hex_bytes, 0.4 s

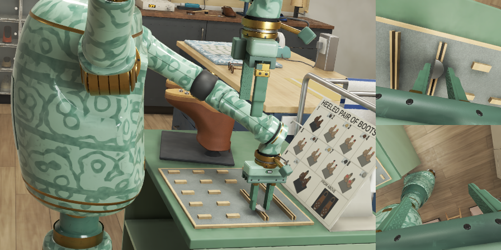R 144 270 1117, 0 100 0, 8 0 -100, 110. L 265 667 1575, -1 100 1, -96 -1 -27, 30. Base. Camera 702, 3 28 96, 99 -10 0

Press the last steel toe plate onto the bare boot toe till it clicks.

8008008008008008000007FA801804800800800FFF800800800
